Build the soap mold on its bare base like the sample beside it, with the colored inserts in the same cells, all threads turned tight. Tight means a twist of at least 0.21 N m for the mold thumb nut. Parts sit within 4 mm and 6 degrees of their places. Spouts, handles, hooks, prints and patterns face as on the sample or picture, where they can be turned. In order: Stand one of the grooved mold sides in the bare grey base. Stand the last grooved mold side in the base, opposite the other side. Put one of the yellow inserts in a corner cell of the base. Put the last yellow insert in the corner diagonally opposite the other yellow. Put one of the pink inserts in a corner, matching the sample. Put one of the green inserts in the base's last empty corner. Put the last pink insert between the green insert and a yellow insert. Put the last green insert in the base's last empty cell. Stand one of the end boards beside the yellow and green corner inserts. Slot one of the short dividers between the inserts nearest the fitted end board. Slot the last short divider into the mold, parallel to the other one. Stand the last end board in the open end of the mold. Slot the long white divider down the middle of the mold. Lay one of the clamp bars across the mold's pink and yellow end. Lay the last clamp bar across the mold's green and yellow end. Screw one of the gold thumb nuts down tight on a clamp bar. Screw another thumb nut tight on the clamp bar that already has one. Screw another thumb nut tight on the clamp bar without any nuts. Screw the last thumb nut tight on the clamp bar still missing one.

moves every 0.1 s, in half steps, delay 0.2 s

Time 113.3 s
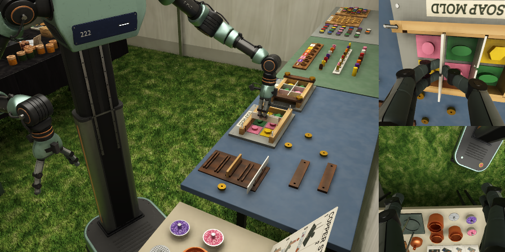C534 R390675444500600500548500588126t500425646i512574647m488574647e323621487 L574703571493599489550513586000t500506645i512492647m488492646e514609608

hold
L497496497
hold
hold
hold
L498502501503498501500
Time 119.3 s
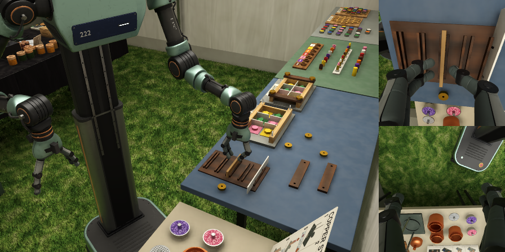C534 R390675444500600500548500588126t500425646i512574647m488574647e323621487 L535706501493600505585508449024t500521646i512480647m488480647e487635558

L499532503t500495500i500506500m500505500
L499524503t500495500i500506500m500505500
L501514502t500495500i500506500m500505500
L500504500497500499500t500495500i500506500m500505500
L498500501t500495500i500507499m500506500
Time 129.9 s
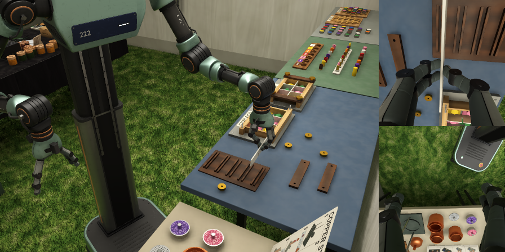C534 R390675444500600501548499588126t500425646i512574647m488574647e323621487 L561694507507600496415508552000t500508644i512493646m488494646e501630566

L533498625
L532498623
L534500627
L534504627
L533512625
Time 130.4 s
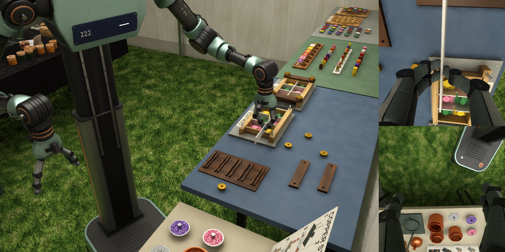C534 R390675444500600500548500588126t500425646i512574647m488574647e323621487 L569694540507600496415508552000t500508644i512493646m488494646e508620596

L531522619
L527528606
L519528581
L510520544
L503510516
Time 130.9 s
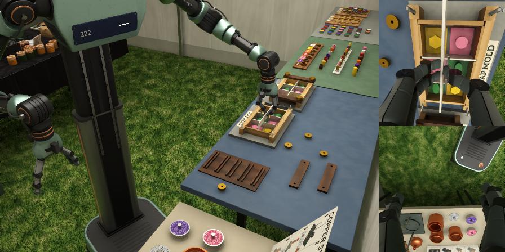C534 R390675444500600500548500588126t500425646i512574647m488574647e323621487 L578699571507600496415508552000t500508644i512493646m488494646e513606612

hold
hold
L498498501
hold
hold
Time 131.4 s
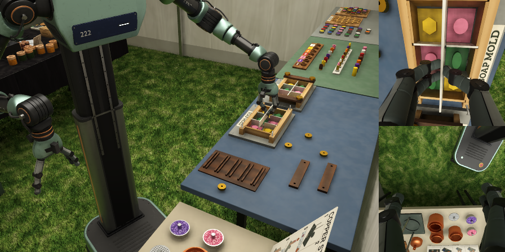C534 R390675444500600500548500588126t500425646i512574647m488574647e323621487 L579702577507600496415508552000t500508644i512493646m488494646e513606612

L497500499499502498500
L496504500498502496500
L496508500
L496512502
L498516501
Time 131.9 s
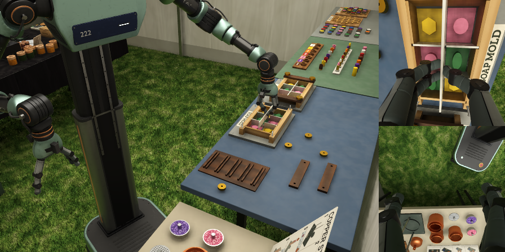C534 R390675444500600500548500588126t500425646i512574647m488574647e323621487 L579703577508600495415510553000t500508644i512493646m488494646e513606612

L498520501
L500518500
L497514499
L497508499
hold
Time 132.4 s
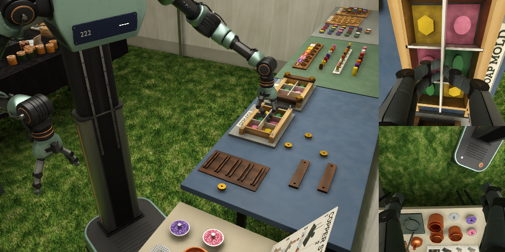C534 R390675444500600500548500588126t500425646i512574647m488574647e323621487 L579708577508600495415509552000t500508644i512493646m488494646e511610609

L498498501
hold
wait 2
L498506501499500498500
L500512500
L500514500
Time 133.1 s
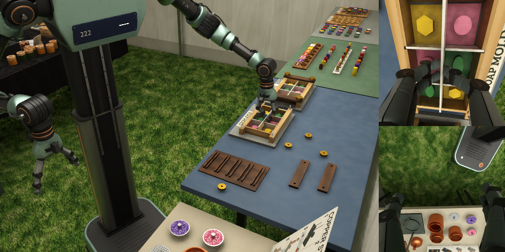C534 R390675444500600500548500588126t500425646i512574647m488574647e323621487 L579709577508600495415510553000t500508644i512493646m488494646e511611608

L500510500
L498506501
hold
hold
L498498501t500486493i500512495m500512495
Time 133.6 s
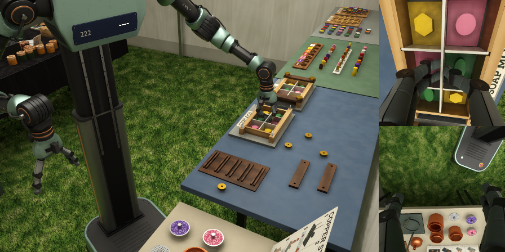C534 R390675444500600500548500588126t500425646i512574647m488574647e323621487 L579712577509599495416510552000t500508644i512493646m488494646e511613606

Lt500501500i500501500m500501500
L498496501t500501500i500499500m500499500
L498494501t500502500i500497500m500497500
L498492501t500503499i500496499m500496499
L498484501t500505500i500494500m500493500
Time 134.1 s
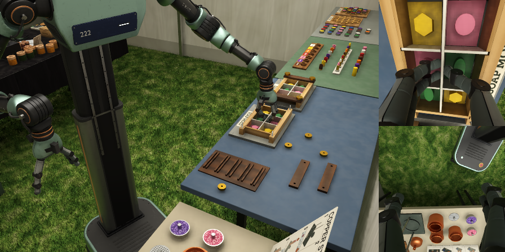C534 R390675444500600500548500588126t500425646i512574647m488574647e323621487 L579712577509599495416510552002t500510645i512492647m488492647e511613606

L498468501t500506500m500494500
L493454499t500504501
L470444486500508500500
L443440472501518502500i500499500
L415440458502528504500
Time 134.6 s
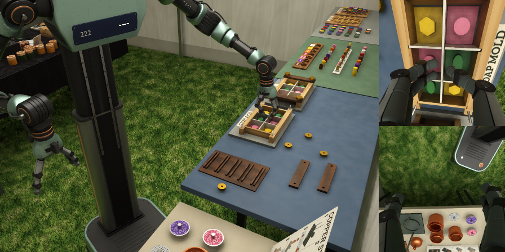C534 R390675444500600500548500588126t500425646i512574647m488574647e323621487 L578705576509599495416510553014t500516645i512486646m488485647e511609611

L396440448502534504500
L383438443502538506500
L380438442502538506500
L382440441504538505500
L386442441504538505500
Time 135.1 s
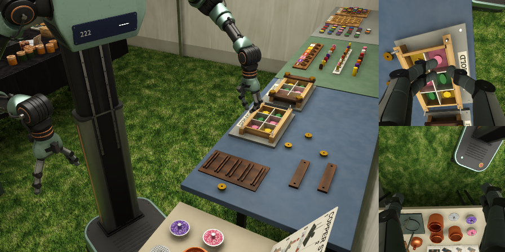C534 R390675444500600500548500588126t500425646i512574647m488574647e323621487 L554689564505600495434507574015t500517645i512485646m488485647e514591624

L385446442504538505500
L388456445504538505500
L401472450503534503500
L415486458503528501500
L431496466503522501500
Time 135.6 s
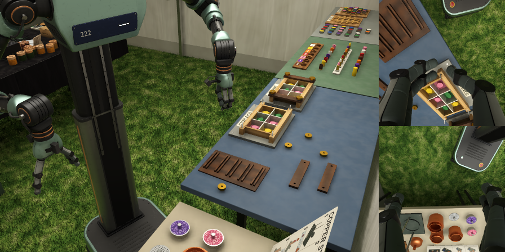C534 R390675444500600500548500588126t500425646i512574647m488574647e323621487 L524676548501600498463502593015t500517645i512485646m488485647e511593625

L451498477503514501500
L470498486503508501500
hold
hold
L501500502
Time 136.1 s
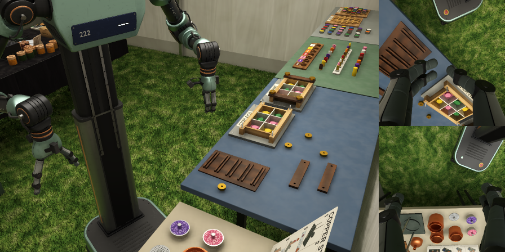C534 R390675444500600500548500588126t500425646i512574647m488574647e323621487 L511675541500600500476500597015t500517645i512485646m488485647e485619617

hold
hold
Lt500502501i500498501m500498501
Lt500513504i500486504m500487504
Lt500532506i500469505m500466505
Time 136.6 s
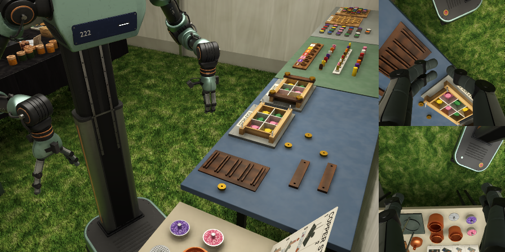C534 R390675444500600500548500588126t500425646i512574647m488574647e323621487 L511675541500600500476500597015t500517645i512485646m488485647e484620616

Lt500549501i500451501m500452501
Lt500546496i500457497m500454496
Lt500529495i500467495m500469495
Lt500516496m500484496
Lt500507498i500492498
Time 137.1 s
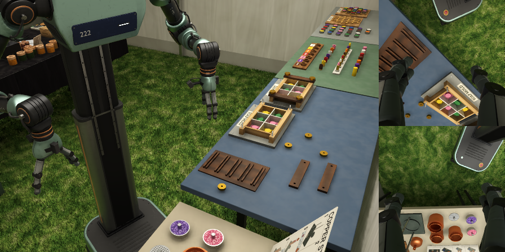C534 R390675444500600500548500588126t500425646i512574647m488574647e323621487 L511675541500600500476500597112t500566648i512438650m488436650e484620616

hold
Lt500500499 B500501499
B501507495
B503518489
B505529483
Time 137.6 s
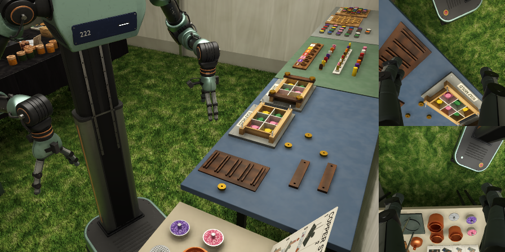C534 R390675444500600500548500588126t500425646i512574647m488574647e323621487 L511675541500600500477500597126t500575646i512426647m488426647e484620616

B507539477
B509548471
B511556466
B512561463
B513565461
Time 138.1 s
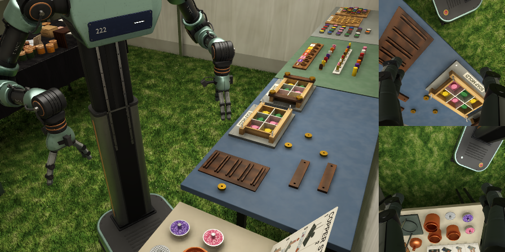C534 R399675455500600500555499583126t500425646i512574647m488574647e334621501 L527675542500600500484500599126t500575645i512426647m488426647e504620619

B513568459
B513566459
B513566459
L500500500 B513563461
B511559464
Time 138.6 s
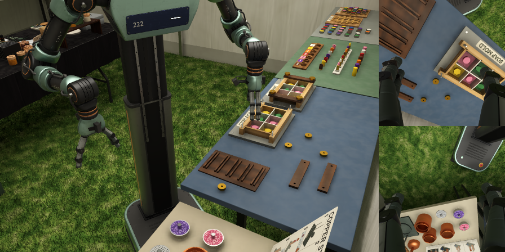C534 R418675473500600500567500574126t500425646i512574647m488574647e360621527 L558675540500600500499500600126t500575645i512426647m488426647e545620619

B510554467
B509547471
B507537477
B505527484
B503517490
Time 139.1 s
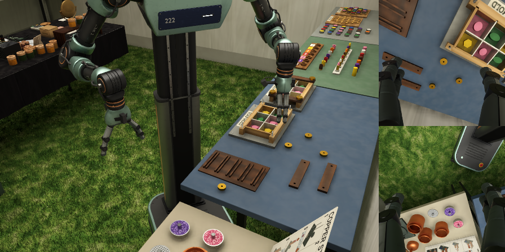C534 R437675485500600500576500565126t500425646i512574647m488574647e389621548 L584676534499600500512500599126t500575645i512426647m488426647e585620613

hold
hold
hold
hold
hold
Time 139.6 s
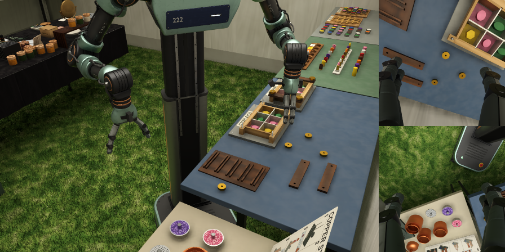C534 R439675487500600500577500564126t500425646i512574647m488574647e392621551 L587675533500600500514500599126t500575645i512426647m488426647e589620612

hold
hold
hold
hold
Lt500499501i500501500m500501500
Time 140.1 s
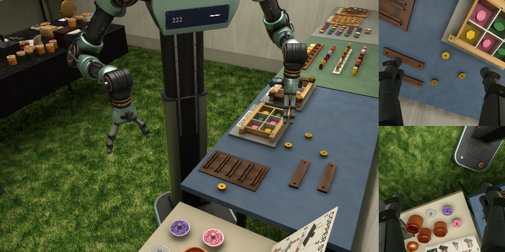C534 R439675487500600500577500564126t500425646i512574647m488574647e392621551 L587675533500600500514500599126t500575645i512426647m488426647e590620612

L499498498500498500500t500490501i500509500m500509500
L501500493500494500500t500487501i500512500m500512500
L505500485500486500500i500511499m500510499
L505498476500478500500t500492499i500510499m500510499
L507498469500474500500t500494499i500511499m500510499
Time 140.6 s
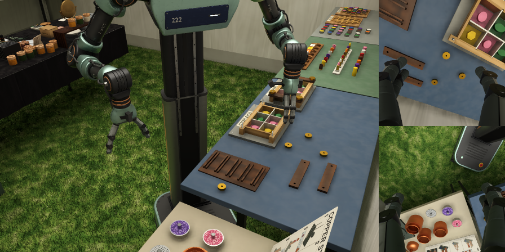C534 R439675487500600500577500564126t500425646i512574647m488574647e393621551 L587675532500600500511500599112t500565646i512436647m488436647e589621611

L506498467500472500500t500495499i500512500m500511500
L508500466500470500500t500494500i500513500m500512500
L508500466500470500500t500493500i500513496m500513497
L508506466500472500500t500492500i500512491m500512493
L507514469499472498500t500492500i500513485m500513487
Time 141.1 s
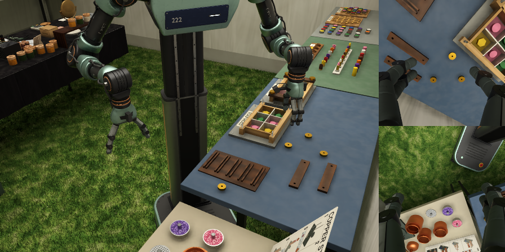C534 R439675487500600500577500564126t500425646i512574647m488574647e393621551 L589675523499600500486500599087t500556646i512452646m488451647e585627603

L507528469499472498500t500492498i500511488m500512487
L506540467500472500500t500491494i500504493m500504493
L506546467500472500500t500490491i500503497m500503495
L506548467499472498500t500490488m500502498
L508550466497470499500t500489492i500501499m500501499
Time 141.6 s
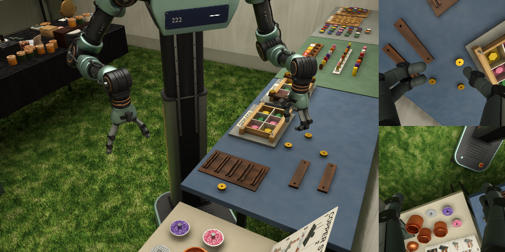C534 R439675487500600500577500564126t500425646i512574647m488574647e392621551 L591682515500600501461499592058t500543642i512469632m488468633e578633593

L508550468498472501500t500489499i500507498m500507498
L508550468500472500500t500501501i500501500m500501500
L508550468499472498500t500501496
L506548467499470498500t500501495m500498500
L507548469500472500500t500495497i500504499m500504499
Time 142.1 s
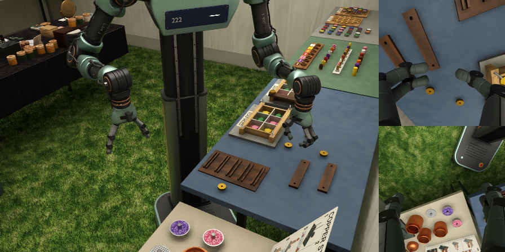C534 R439675487500600500577500564126t500425646i512574647m488574647e392621551 L593696505500600501438499579042t500531635i512473630m488472630e572636583

L508548468500472500500t500501500i500499500m500499500
L507548469497472499500t500500499
L507546469497472499500
L506540474500476500500
L503528481500482500500
